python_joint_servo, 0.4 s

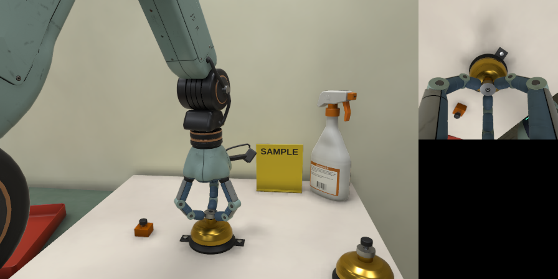R joints -2 18 120 -1 31 161, 390 17 53, 1 0 -100, -93 -38 -1, 25, tips 0 -22 132, 19 9 132, -17 9 131. Torso joints 221. Base. Camera -105 -309 362, 81 53 -25, 53 -85 -4
arm.servo_j([-0.039, 0.313, 2.096, -0.009, 0.550, 2.804])
arm.gripper.move(0.025)
arm.move_thumb(0.000, -0.022, 0.132)
arm.move_index(0.019, 0.009, 0.132)
arm.move_middle(-0.017, 0.009, 0.131)
torso.move(0.221)
base.move(0.000, 0.000, 0.000)

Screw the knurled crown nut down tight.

arm.servo_j([-0.036, 0.313, 2.094, -0.009, 0.550, 1.912])
arm.gripper.move(0.033)
arm.move_thumb(0.000, -0.024, 0.132)
arm.move_index(0.022, 0.012, 0.132)
arm.move_middle(-0.021, 0.012, 0.132)
